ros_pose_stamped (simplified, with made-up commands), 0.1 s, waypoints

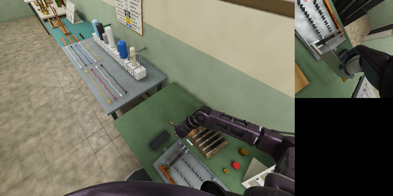R 367 -167 165, 42 3 -91, -72 62 -31, 4, tips 14 33 102, 18 51 104, 3 50 104, -9 34 55, -18 32 50. Base. Camera 124 1 793, 59 4 -81, 6 -100 0
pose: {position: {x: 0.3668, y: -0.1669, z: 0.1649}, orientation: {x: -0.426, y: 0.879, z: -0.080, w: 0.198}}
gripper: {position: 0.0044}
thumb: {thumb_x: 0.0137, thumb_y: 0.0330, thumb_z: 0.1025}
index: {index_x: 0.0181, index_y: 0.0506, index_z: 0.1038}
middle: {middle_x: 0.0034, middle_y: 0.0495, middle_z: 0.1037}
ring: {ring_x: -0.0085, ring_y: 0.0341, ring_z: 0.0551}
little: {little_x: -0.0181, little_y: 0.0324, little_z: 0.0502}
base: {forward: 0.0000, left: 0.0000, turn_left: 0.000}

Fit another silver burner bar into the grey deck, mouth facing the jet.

pose: {position: {x: 0.3119, y: -0.1658, z: 0.1569}, orientation: {x: -0.636, y: 0.757, z: -0.041, w: 0.145}}
gripper: {position: 0.0000}
thumb: {thumb_x: 0.0152, thumb_y: 0.0432, thumb_z: 0.0982}
index: {index_x: 0.0179, index_y: 0.0451, index_z: 0.1023}
middle: {middle_x: 0.0032, middle_y: 0.0452, middle_z: 0.1010}
ring: {ring_x: -0.0086, ring_y: 0.0342, ring_z: 0.0550}
little: {little_x: -0.0176, little_y: 0.0323, little_z: 0.0505}
base: {forward: 0.0001, left: 0.0003, turn_left: 0.001}
